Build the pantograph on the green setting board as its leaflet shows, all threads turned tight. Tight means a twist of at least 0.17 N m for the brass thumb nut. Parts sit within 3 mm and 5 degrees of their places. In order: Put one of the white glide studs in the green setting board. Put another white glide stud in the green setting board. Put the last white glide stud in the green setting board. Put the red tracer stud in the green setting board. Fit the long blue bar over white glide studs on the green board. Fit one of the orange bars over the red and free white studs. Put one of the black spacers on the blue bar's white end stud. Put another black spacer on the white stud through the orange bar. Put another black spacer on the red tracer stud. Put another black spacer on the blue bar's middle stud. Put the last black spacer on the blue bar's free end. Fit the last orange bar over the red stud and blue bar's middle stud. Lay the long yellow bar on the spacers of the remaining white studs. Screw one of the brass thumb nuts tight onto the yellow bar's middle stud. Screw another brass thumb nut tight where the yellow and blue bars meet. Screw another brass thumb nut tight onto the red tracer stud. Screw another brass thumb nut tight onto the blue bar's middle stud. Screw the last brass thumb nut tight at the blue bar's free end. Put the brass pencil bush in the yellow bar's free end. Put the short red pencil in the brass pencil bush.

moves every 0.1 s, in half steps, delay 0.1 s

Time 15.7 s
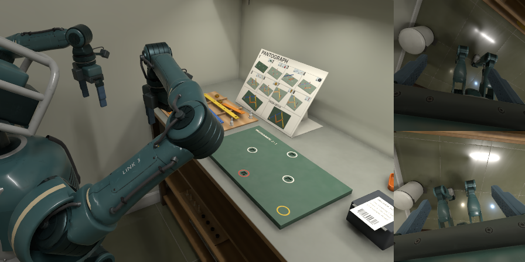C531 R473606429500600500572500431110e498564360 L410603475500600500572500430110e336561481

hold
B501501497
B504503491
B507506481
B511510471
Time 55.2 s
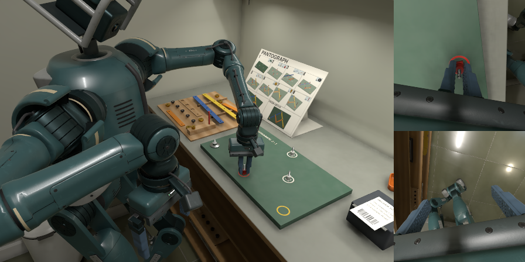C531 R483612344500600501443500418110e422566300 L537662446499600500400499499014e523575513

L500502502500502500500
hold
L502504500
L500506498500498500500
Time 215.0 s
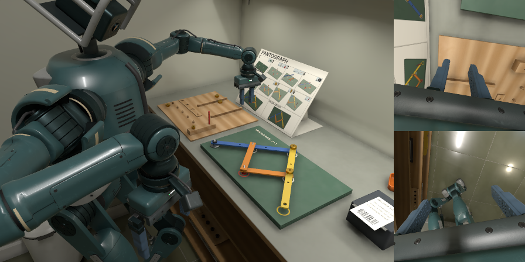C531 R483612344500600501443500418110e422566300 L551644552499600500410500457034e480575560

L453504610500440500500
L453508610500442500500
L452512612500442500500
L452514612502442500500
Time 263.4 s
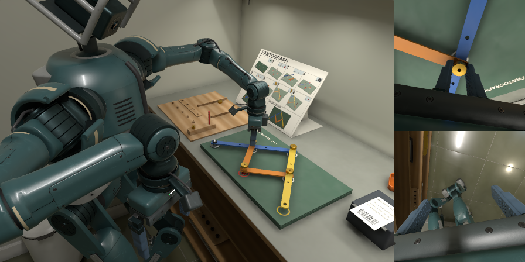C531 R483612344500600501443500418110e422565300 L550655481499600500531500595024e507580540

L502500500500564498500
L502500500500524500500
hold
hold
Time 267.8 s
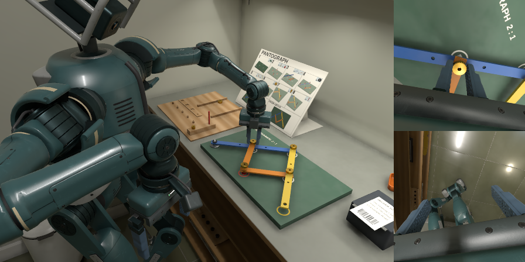C531 R483612344500600501443500418110e422565300 L550655481500600500592500461024e506583540

L502502500500616500500e502494498
L502502502500614500500
L502502500500616500500
L502502500500618498500e502494498
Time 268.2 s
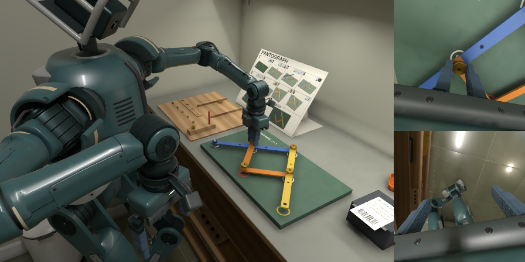C531 R483612344500600501443500418110e422565300 L550655481500600500529500404024e506583540

L502502500500616498500
L502502500500616498500
L502502500500616500500e502496498
L502502500500616500500
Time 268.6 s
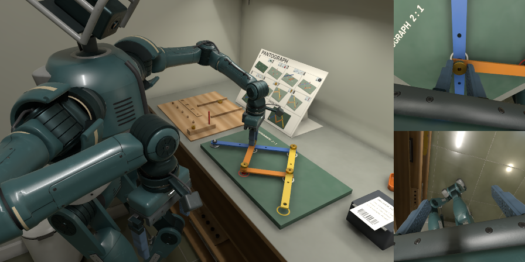C531 R483612344500600501443500418110e422565300 L550655481500600500444500417024e507582540

L502502500500614498500
L502502500500616498500e502494498
L502502500500616498500
L502502500500616498500
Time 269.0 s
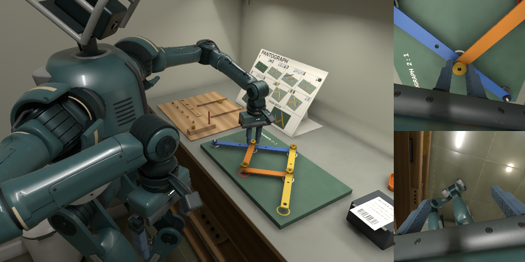C531 R483612344500600501443500418110e422565300 L550655481499600500401499489024e507581540

L502502500500618498500e502494498
L502502500500616500500
L502502500500616500500
L502502500498616498500
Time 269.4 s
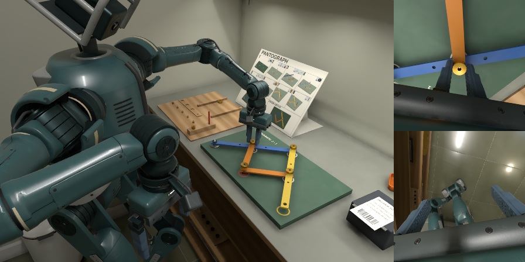C531 R483612344500600501443500418110e422565300 L550655481499600500429499570024e507580540

L502502500498616498500e500496500
L500502500500616500500
L500502498500618500500
L500502500500616500500e502494498
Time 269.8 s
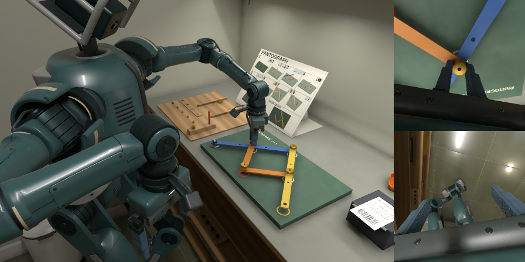C531 R483612344500600501443500418110e422565300 L550655481500600500509500600024e507579540

L500502500498608500500
L500502500498566500500
L500502500500524500500
hold
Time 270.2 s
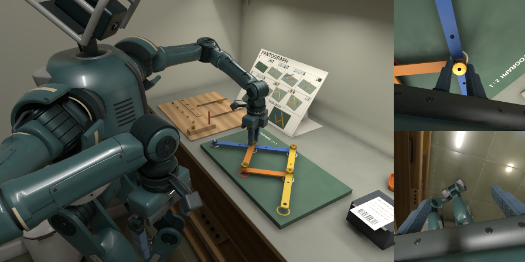C531 R483612344500600501443500418110e422565300 L551655481500600500565500576024e507579540

hold
L500500500500500500510
hold
hold
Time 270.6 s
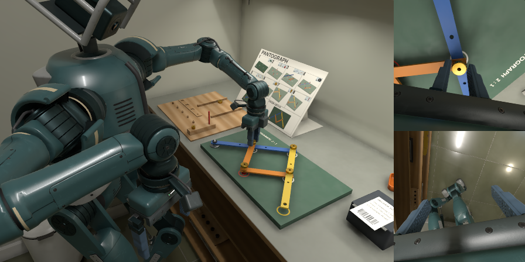C531 R483612344500600501443500418110e422565300 L551655481500600500566500575033e507579540

L500500500
L500500500500492500500
L500500500500450500500
L500500500500406500500
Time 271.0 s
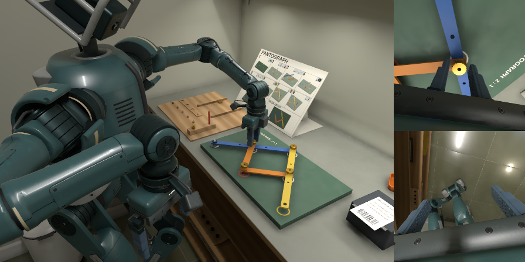C531 R483612344500600501443500418110e422565300 L551655481500600500561500579034e507579540

L500500500500388500500e500500500
L502500500500384500500
L502500500500384500500
L500502500500386500500
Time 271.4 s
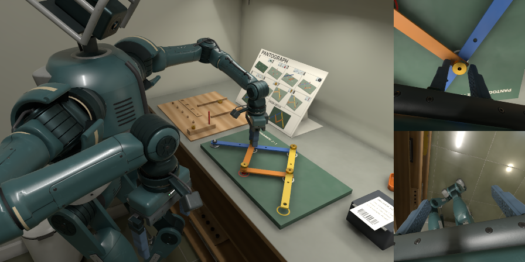C531 R483612344500600501443500418110e422565300 L551655481500600500471500596034e507580540

L500500500500384500500e500500500
L498500500500384500500
L500500500500384500500
L500500500500382500500
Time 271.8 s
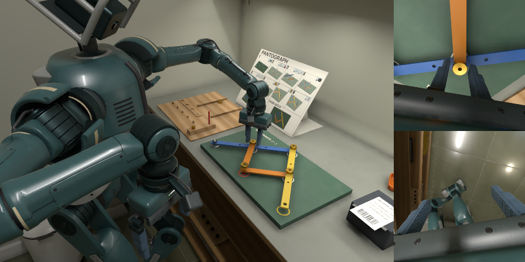C531 R483612344500600501443500418110e422565300 L551655481500600500413500549034e507580540

L500500500500382500500e500500500
L500500500500386500500
L500500500500384500500
L500500500500384502500
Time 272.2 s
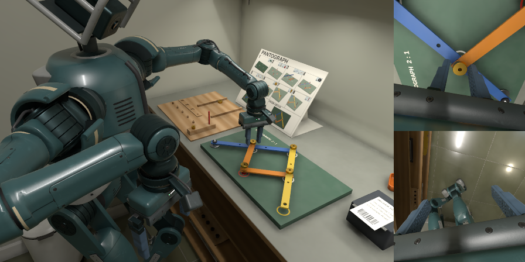C531 R483612344500600501443500418110e422565300 L551655481500600500412500453034e507581540

L500500500500384500500e500500500
L500500500500382500500
L500500500500386500500
L500500500500384500500
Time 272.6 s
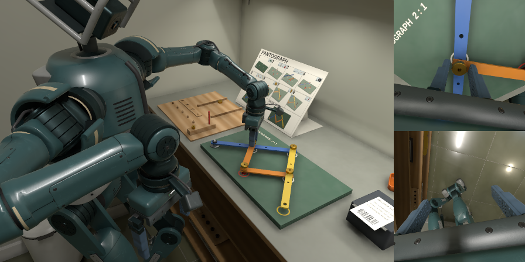C531 R483612344500600501443500418110e422565300 L551655481500600500469500405034e507582540

L500500500500382500500e500500500
L500500500500384500500
L500500500500386500500
L500500500500384500500
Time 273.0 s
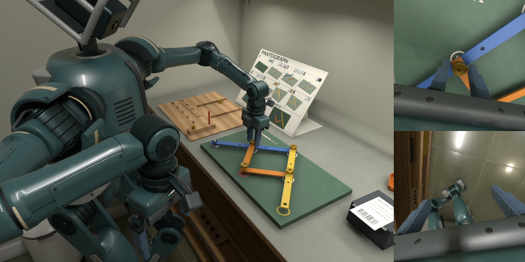C531 R483612344500600501443500418110e422565300 L551655481500600500563500422034e506583540

L500500500500386500500e500502500
L500500500500384500500
L500500500500384500500
L500500500500394500466e498504502
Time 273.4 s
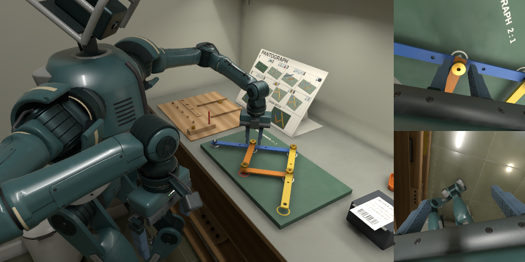C531 R483612344500600501443500418110e422565300 L551655481500600500599500488034e506584540

L500500500500434498500
hold
hold
L500500500500508500500
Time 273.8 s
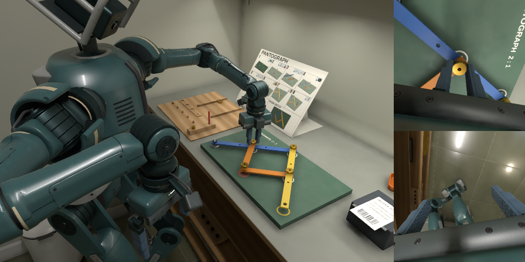C531 R483612344500600501443500418110e422565300 L550655481500600500596500528023e506584540

L500500500500548500500
L500500500500592500500e502490500
L500502500500612500500
L500502500500618500500
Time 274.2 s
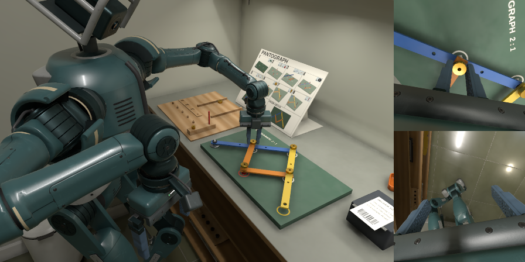C531 R483612344500600501443500418110e422565300 L550655481501600500596500471023e506583541

L500502500500616502500
L500502500500616502500
L500502500500616500500e502494498
L500502500500616500500
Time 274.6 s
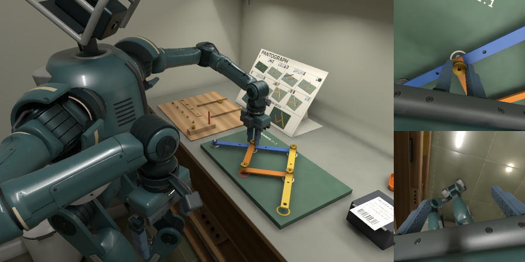C531 R483612344500600501443500418110e422565300 L550655481500600500549500413023e506583540

L500502500500616500500
L502502500500616500500e502494498
L502502500500618498500
L502502500500616498500
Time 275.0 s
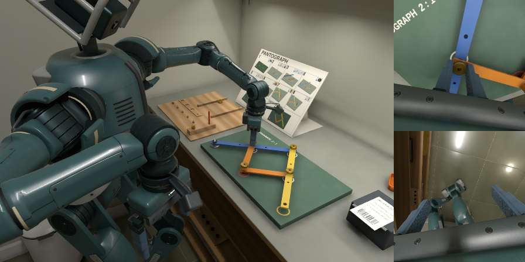C531 R483612344500600501443500418110e422565300 L550655481499600500463499407023e507582540

L502502500500614498500
L502502500500614498500e502494498
L502502500500618498500
L502500500500616498500
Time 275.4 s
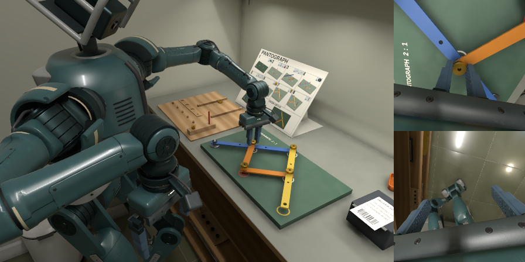C531 R483612344500600501443500418110e422565300 L550655481500600500405500468023e507581540

L502500500500618498500e502494498
L502502500500616498500
L502502500500616498500
L502502500500614498500e502492498
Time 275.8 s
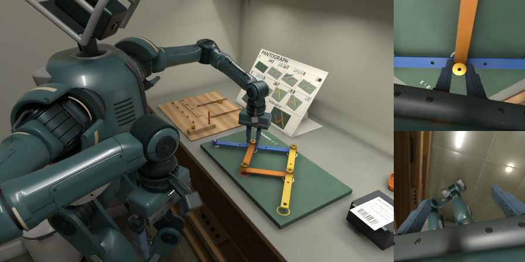C531 R483612344500600501443500418110e422565300 L550655481500600500415500553023e507580540

L502502500500618500500
L502500500500616500500
L502502500498616498500
L502502500498616498500
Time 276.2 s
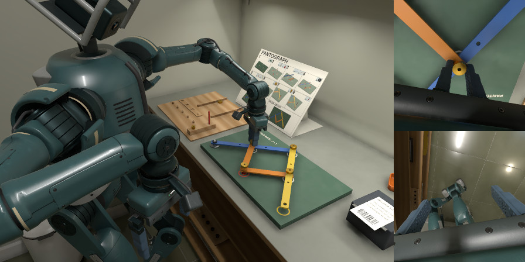C531 R483612344500600501443500418110e422565300 L550655481499600500487500599023e507579540

L502502500500616500500e502490498
L502502500500608500500
L500502500500568500500
hold
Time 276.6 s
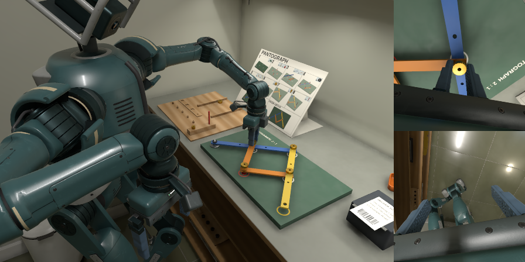C531 R483612344500600501443500418110e422565300 L551655481500600500565500576023e508578540

L500502500500504500500
hold
hold
L500502500500500500510
hold
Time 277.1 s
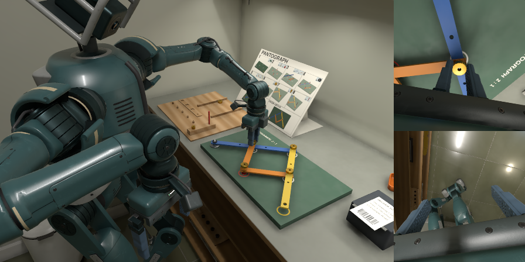C531 R483612344500600501443500418110e422565300 L550655481500600500566500575023e508578540

hold
hold
L500498500500492500500
L500498500500450500500
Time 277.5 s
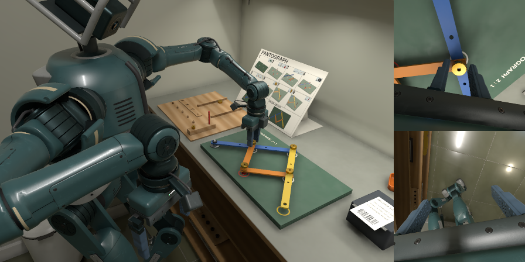C531 R483612344500600501443500418110e422565300 L550655481500600500566500575033e508579540

L500500500500408500500
L500500500500388500500
L502500500500384500500e500502500
L500500500500384500500
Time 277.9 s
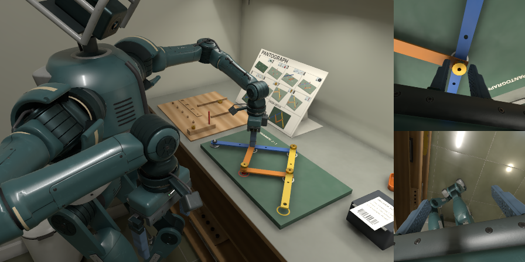C531 R483612344500600501443500418110e422565300 L550655481500600500514500599033e507580540

L500500500500382500500
L500500500500384500500e500498500
L500500500500384500500
L500500498500384500500
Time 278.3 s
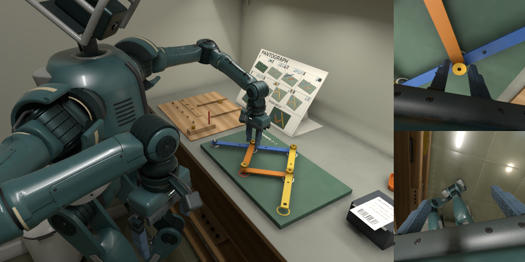C531 R483612344500600501443500418110e422565300 L550655482500600500433500574033e507580540

L500500500502386500500
L500500500502384500500
L500500500500384500500e500500500
L500502500500384500500
